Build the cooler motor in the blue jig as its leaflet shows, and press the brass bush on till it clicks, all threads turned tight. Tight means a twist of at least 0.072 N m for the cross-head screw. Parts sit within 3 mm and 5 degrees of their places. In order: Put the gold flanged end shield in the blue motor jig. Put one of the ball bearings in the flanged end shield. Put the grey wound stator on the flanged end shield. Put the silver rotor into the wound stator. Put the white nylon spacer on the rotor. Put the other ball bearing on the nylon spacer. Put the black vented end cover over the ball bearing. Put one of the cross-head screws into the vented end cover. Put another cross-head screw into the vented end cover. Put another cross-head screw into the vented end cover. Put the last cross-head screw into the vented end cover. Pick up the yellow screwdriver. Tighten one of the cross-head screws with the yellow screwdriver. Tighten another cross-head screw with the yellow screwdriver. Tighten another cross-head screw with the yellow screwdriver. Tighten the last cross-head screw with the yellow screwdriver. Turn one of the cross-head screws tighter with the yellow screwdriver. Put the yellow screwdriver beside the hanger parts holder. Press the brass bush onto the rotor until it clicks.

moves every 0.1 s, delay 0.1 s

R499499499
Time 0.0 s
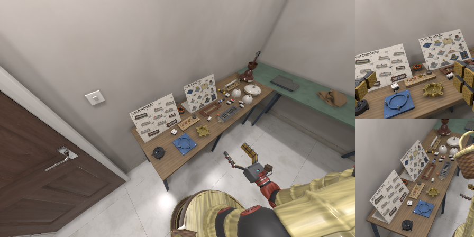C550 R582659322461507592591516538132e589552251

B501498501
B502494505
B504489509
B507483513
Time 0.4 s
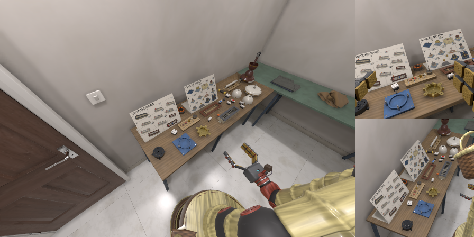C550 R583659323461507592591516537132e589552251

B509477518
B511472523
B514467527
B516461531
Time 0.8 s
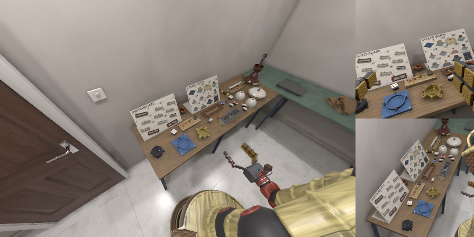C550 R582659323461507592591516537132e588552251

B518456534
B520453538
R501498499 B521449541
B523445544
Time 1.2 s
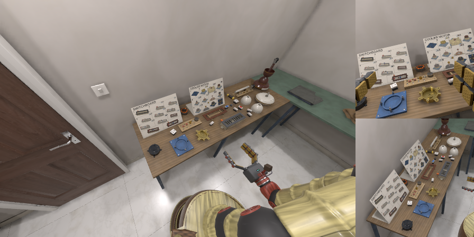C550 R582659323461507592591516537132e586552251

B525442546
B526440549
B527437551
B528435552
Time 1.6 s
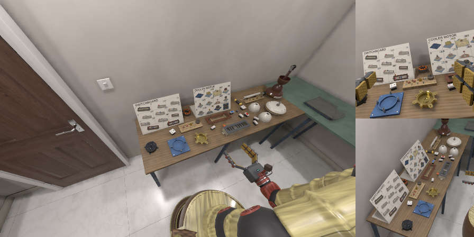C550 R582659323461507592591516537132e585552250

B528434553
B529434553
B529433554
B529433554
